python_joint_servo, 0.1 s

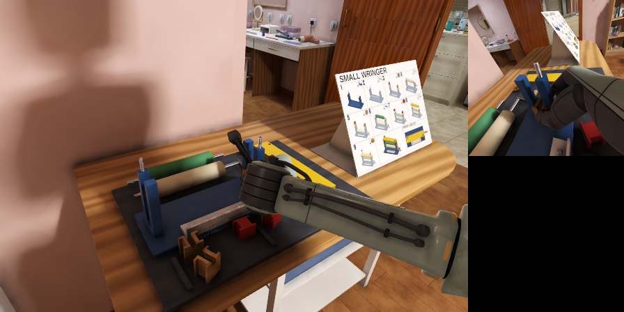R joints -21 6 79 -59 -67 145, 669 25 76, 75 -1 -66, -1 -100 0, 13, tips 21 34 148, 21 78 150, 9 54 76, -14 51 68. Torso joints 768. Base. Camera 219 388 474, 71 -48 -51, -55 -84 2
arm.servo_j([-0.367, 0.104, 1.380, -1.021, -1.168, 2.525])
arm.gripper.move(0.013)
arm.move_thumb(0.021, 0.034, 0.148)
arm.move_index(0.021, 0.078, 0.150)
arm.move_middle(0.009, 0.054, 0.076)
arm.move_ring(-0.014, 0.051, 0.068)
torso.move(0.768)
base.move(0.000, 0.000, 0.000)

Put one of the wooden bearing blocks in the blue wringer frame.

arm.servo_j([-0.366, 0.104, 1.376, -1.021, -1.166, 2.526])
arm.gripper.move(0.000)
arm.move_thumb(0.022, 0.052, 0.143)
arm.move_index(0.023, 0.060, 0.145)
arm.move_middle(0.009, 0.055, 0.076)
arm.move_ring(-0.013, 0.051, 0.068)
